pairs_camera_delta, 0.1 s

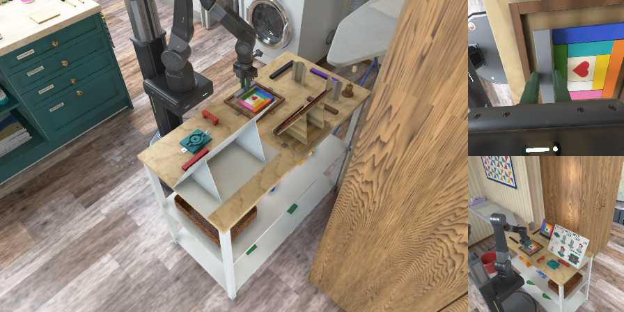R 52 -326 1622, 3 63 78, 72 53 -45, 21. Base. Camera 1949, -4 -63 -78

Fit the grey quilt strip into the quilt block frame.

position x=+0 y=+2 z=+1 grip=-6
